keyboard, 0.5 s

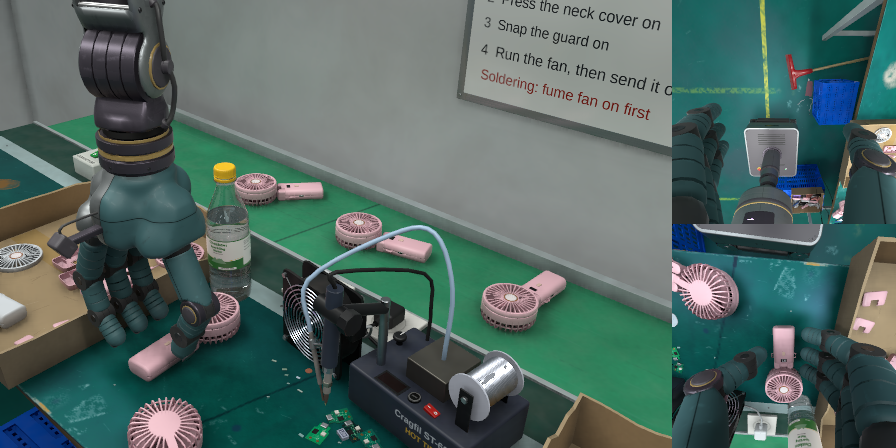R -216 548 714, 0 100 0, -81 0 58, 58, tips 0 -45 232, 37 41 235, 0 42 235, -37 42 235. L -962 303 735, 0 100 0, 67 0 75, 202, tips 0 120 232, 37 -117 234, 0 -117 234, -37 -117 234. Camera 607, 1 48 88, 100 -3 0

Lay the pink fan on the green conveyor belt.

R> d1 f24 w1 x1 L> f1
